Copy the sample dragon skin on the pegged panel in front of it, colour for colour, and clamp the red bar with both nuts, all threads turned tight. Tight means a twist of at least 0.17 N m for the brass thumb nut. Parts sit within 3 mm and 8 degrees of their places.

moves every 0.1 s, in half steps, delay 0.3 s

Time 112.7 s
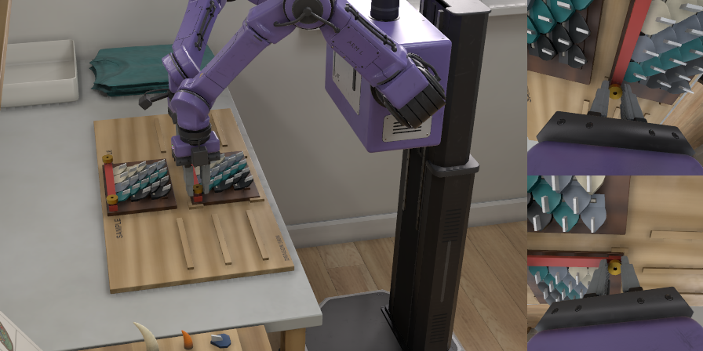C531 R453756698500600500459500591023e476675775 L463756655500600500596500529024e520642640

R502498499500632500500e508466486 L503500501500636500500
R502498499500634500500 L503500501500638500500
R502498499500636500500 L503500501502638499500e492528430
R502498499500636500500 L501500502502636499500
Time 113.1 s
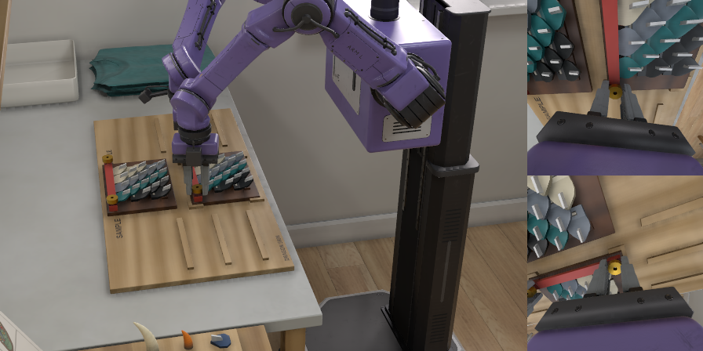C531 R453756698500600500523500597023e477669772 L463756655500600500594500467024e519643631

R502498499500636500500e516456472 L501500502502638499500e492538430
R500498500501636502500 L501500502500638500500
R500498500501636502500e519456465 L501498502500638500500e494544436
R500498500501636502500 L501498502500636500500
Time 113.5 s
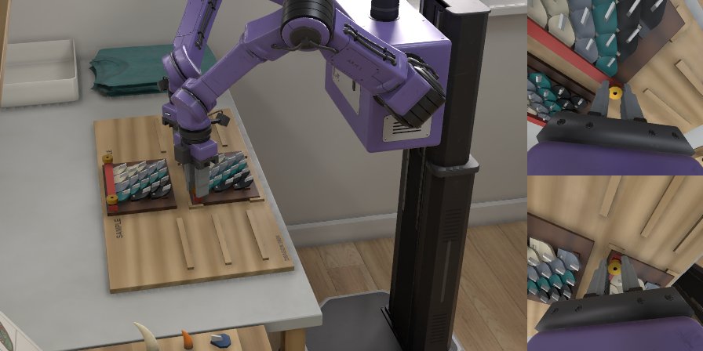C531 R453756698500600500582500558023e479662768 L463756655500600500548500412024e518648620

R500498500500636500500 L501498502499636498500
R500498500501636502500e525458457 L501500502499638498500e497546453
R500498500501636502500 L501498502500638500500
R500498500501636502500 L501498502500638500500e499550456
